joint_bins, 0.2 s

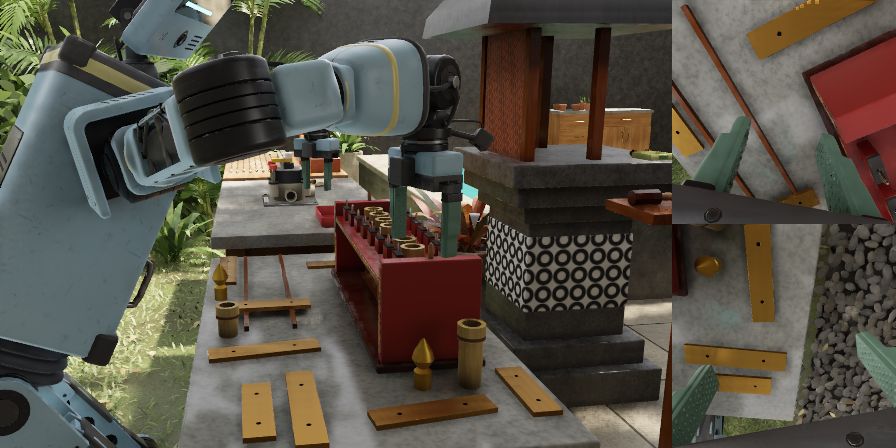R joints 40 104 -4 112 106 -93 23, 373 -495 294, 0 0 -100, -4 -100 0, 110. L joints 130 38 -104 71 102 -88 -118, 618 297 240, 0 0 -100, 50 -86 1, 53. Torso joints 402. Base. Camera -147 -1200 506, 47 86 -22, 88 -48 -1

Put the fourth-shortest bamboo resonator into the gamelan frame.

82 144 153 124 135 153 138 255 128 128 128 128 128 128 128 122 128 128 128 128
